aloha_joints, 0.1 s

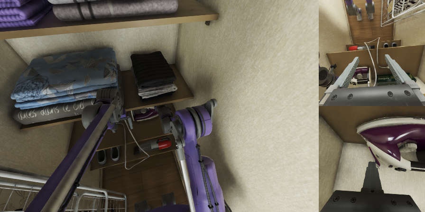R joints -2 43 142 -4 26 5, 677 -161 808, 84 0 -55, 0 100 0, 0. L joints -12 4 104 -2 83 12, 405 87 974, 0 0 -100, 0 100 0, 80. Torso joints 291. Camera 33 -18 1565, 62 -15 -77, -24 -97 0
[-0.210, 0.071, 1.818, -0.028, 1.441, 0.212, 1.00, -0.031, 0.750, 2.472, -0.072, 0.448, 0.079, 0.00, 0.291]

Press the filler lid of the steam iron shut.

[-0.210, 0.071, 1.818, -0.028, 1.441, 0.211, 1.00, -0.052, 0.769, 2.486, -0.111, 0.450, 0.124, 0.00, 0.291]
